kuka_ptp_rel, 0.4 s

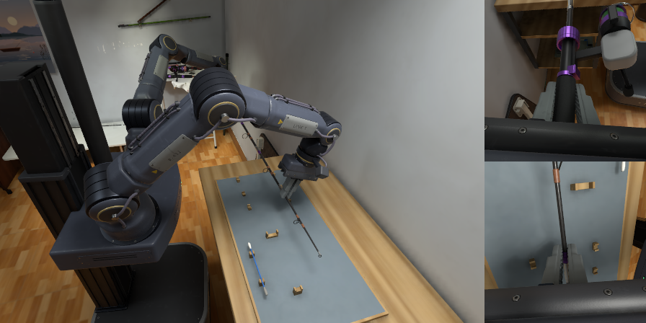R joints -15 50 -5 69 -13 86 100, 506 -128 93, -35 -5 -94, -92 -14 35, 7. L joints 76 45 37 62 6 91 46, 397 517 89, 23 -74 -63, -97 -16 -17, 24. Torso joints 454. Base. Camera 303 -698 636, 10 80 -59, 99 -11 1

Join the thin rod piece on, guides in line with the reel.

R: PTP_REL {A1 0.72, A2 -0.29, A3 -0.74, A4 -0.11, A5 -0.80, A6 0.23, A7 -1.05}
R: GRIP(0.0)
L: GRIP(0.0)
